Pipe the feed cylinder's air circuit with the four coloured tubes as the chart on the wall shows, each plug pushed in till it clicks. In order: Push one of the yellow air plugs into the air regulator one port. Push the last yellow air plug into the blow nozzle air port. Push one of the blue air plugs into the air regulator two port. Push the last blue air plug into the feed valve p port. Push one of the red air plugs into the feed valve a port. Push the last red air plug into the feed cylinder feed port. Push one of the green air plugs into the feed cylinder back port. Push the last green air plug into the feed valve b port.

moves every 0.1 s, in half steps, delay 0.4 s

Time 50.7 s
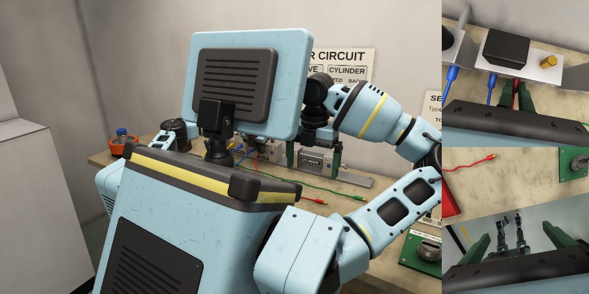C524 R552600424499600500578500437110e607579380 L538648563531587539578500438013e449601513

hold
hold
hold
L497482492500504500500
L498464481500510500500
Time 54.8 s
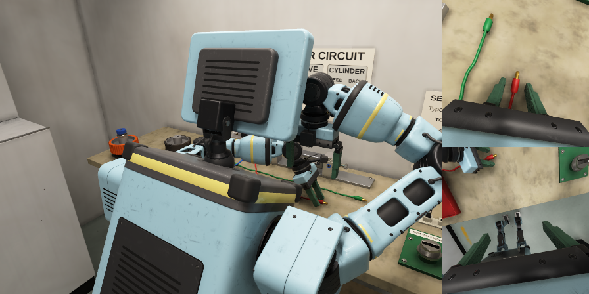C524 R552600424499600500578500437110e607579380 L579662477542586472444501417034e479616502

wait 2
L500484500499498502500e504482500
L500460504500492500500
L494438524501476498500
L485436546500458500500
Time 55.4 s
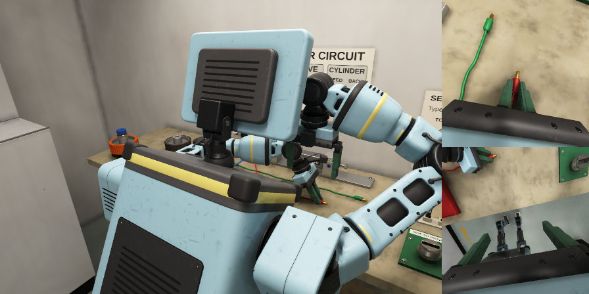C524 R552600424499600500578500437110e607579380 L579662477542586472444501417013e479616502

L479450563500446500500
L473472576500440500500e456462520
L470482581499436502500
L468482580499436502500
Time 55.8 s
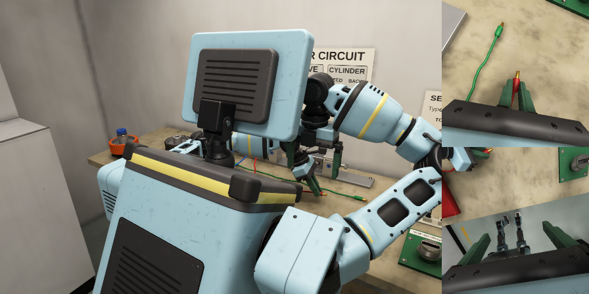C524 R553600424499600500578500437110e607579380 L578652481545586478455501411013e477610503

L466482579502436501500
L465480581502434501500e479472505
L466482579499434502500e486470502
L466482579499436502500e492472498
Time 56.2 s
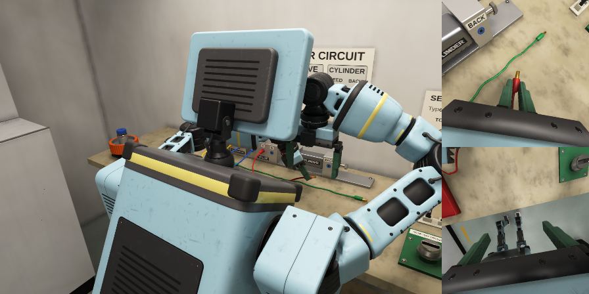C524 R552600424499600500578500437110e607579380 L572646497550586500500500400013e468602507

L466482579500436500500
L469494578500440500500
L487516565502458501500
L506538550502478501500
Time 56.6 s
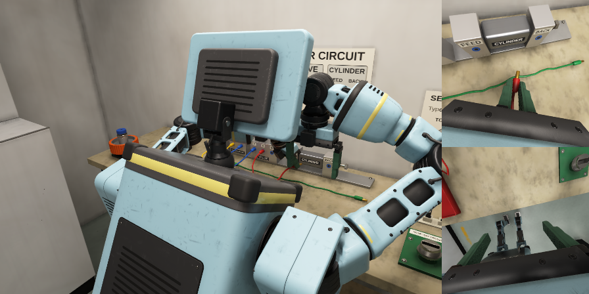C524 R552600424499600500578500437110e607579380 L564641515544587524548500412013e463596509

L514536534500490500500
L514520521
L508508511
L503504504
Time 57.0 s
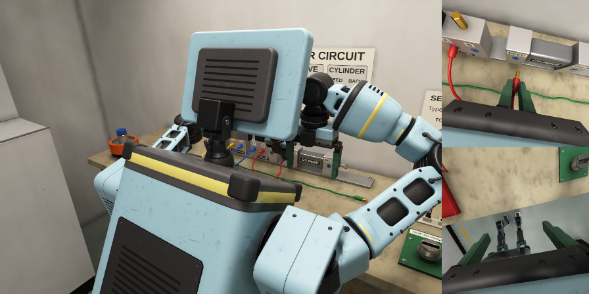C524 R552600424500600500578500437110e607579380 L560642530532587538577500436013e464595508

hold
hold
hold
L503502504
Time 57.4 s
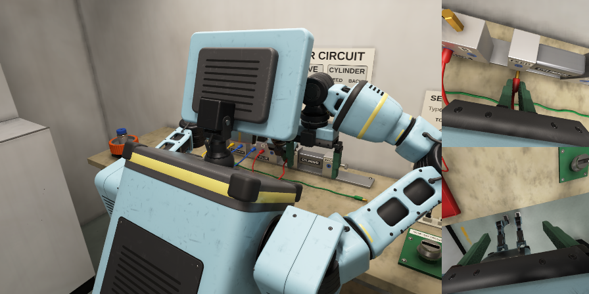C524 R552600424499600500578500437110e607579380 L562646535531587539579500438013e468598507

L507502508
L508504511
L506504510
L504504509
L506504510
L510502512
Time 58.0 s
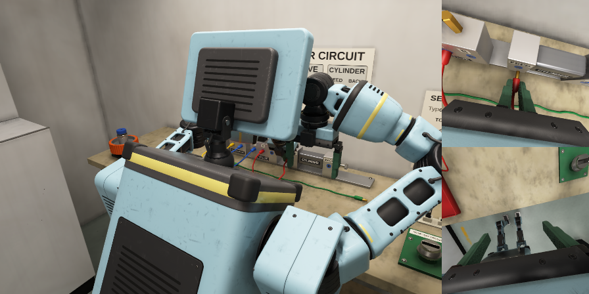C524 R552600424499600500578500437110e607579380 L563647536531587539579500438013e469599507

L512500513
L515500519
L518502522
L517502520
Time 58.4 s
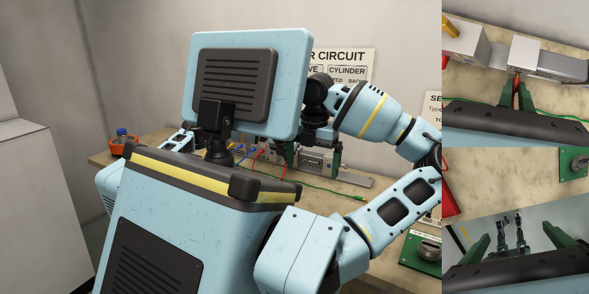C524 R552600424499600500578500437110e607579380 L564648538531587539579500438013e471600506

hold
L506502510e502492501
L503502504
hold
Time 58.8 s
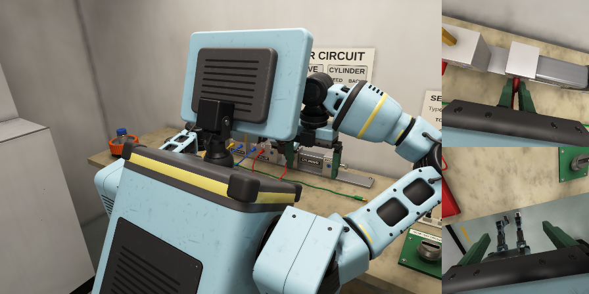C524 R552600423500600500578500437110e607579380 L566647540530587538579500438014e474601504

hold
hold
L504500502500502500516
hold
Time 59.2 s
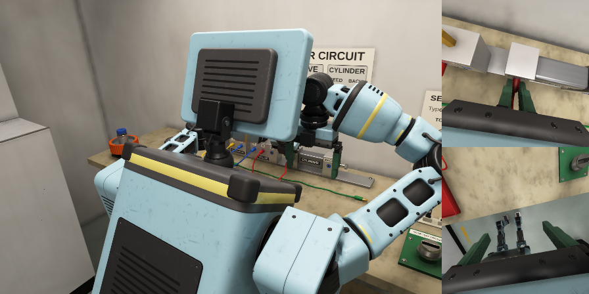C524 R552600424500600500578500437110e607579380 L566648540530587539579500438013e474599504

L502500501
hold
hold
hold
